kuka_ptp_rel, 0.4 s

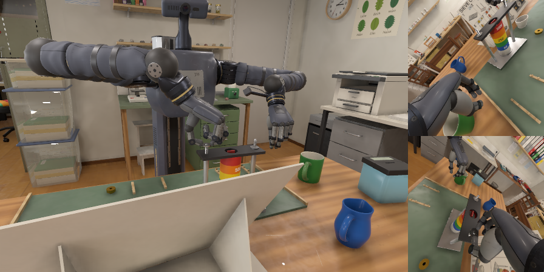R joints 106 58 -104 102 112 -53 -23, 529 -193 205, -1 1 -100, 47 88 0, 8, tips 17 30 107, 18 62 108, 6 44 68, -10 41 61, -22 41 55. L joints 81 55 -85 127 58 -64 47, 473 127 140, 0 0 -100, -86 52 0, 11, tips 15 -34 124, 24 -60 126, 6 -60 126, -10 -40 66, -21 -39 59. Torso joints 592. Base. Camera 977 -500 411, -79 53 -31, 55 84 2

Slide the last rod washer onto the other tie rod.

R: PTP_REL {A1 -2.51, A2 0.10, A3 -0.50, A4 0.30, A5 -1.61, A6 2.31, A7 -0.43}
R: GRIP(5.7)
